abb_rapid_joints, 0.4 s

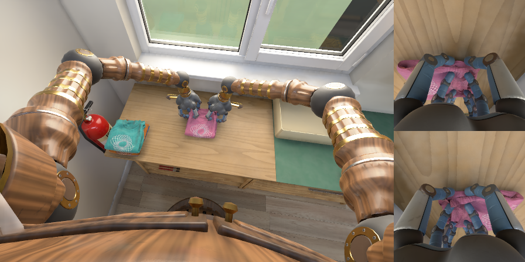R joints 19 69 -114 71 81 -53 -78, 704 -6 863, 0 16 -99, -70 70 11, 43, tips 0 -30 179, 31 0 179, 1 33 179, -32 0 179. L joints 30 75 -123 76 87 -48 -86, 702 139 863, 0 -15 -99, 71 69 -11, 42, tips 0 30 179, 30 0 179, 0 -32 180, -33 0 179. Torso joints 550. Base. Camera 103 11 1775, 46 7 -88, 15 -99 0
T_ROB_R: MoveAbsJ [19.1,69.0,-114.1,70.5,81.5,-53.3,-78.1], vmax, fine, tool0;
T_ROB_R: g_MoveTo 42.9;
T_ROB_R: Set_thumb [0.0,-29.6,178.8];
T_ROB_R: Set_index [30.9,-0.1,179.1];
T_ROB_R: Set_middle [0.6,32.9,179.4];
T_ROB_R: Set_ring [-32.3,-0.3,179.0];
T_ROB_L: MoveAbsJ [30.3,74.7,-123.0,76.3,87.4,-48.1,-86.1], vmax, fine, tool0;
T_ROB_L: g_MoveTo 41.9;
T_ROB_L: Set_thumb [0.0,29.9,178.9];
T_ROB_L: Set_index [29.5,0.1,179.3];
T_ROB_L: Set_middle [0.2,-31.5,179.5];
T_ROB_L: Set_ring [-32.6,0.1,178.8];
Set_torso [550.2];
Set_base [0.0,0.0,0.0];

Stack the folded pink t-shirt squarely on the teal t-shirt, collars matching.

T_ROB_R: MoveAbsJ [18.7,68.8,-114.0,70.2,81.3,-53.3,-77.9], vmax, fine, tool0;
T_ROB_R: g_MoveTo 26.2;
T_ROB_R: Set_thumb [0.0,-21.4,178.9];
T_ROB_R: Set_index [21.5,-0.1,178.8];
T_ROB_R: Set_middle [-0.2,23.5,178.7];
T_ROB_R: Set_ring [-24.1,0.4,178.8];
T_ROB_L: MoveAbsJ [29.9,74.5,-122.9,75.9,87.3,-48.2,-86.0], vmax, fine, tool0;
T_ROB_L: g_MoveTo 25.7;
T_ROB_L: Set_thumb [0.0,21.7,178.9];
T_ROB_L: Set_index [21.5,0.1,179.0];
T_ROB_L: Set_middle [0.0,-22.6,179.1];
T_ROB_L: Set_ring [-24.6,0.2,179.1];
Set_base [0.0,0.1,0.0];
